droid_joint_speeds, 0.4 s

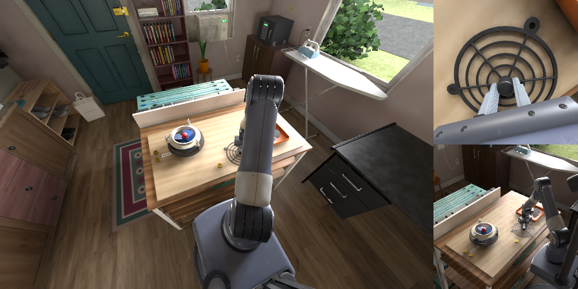R joints 30 58 88 0 34 -1, 455 -228 34, 0 0 -100, -48 -88 0, 29. Torso joints 578. Base. Head -22 52. Camera 11 124 797, 57 -23 -79, -37 -93 0

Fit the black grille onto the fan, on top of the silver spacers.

[0.00, -0.09, 0.02, 0.00, 0.07, 0.00, 0.79, 0.000, 0.000, 0.000, 0.000, 0.00, 0.00]
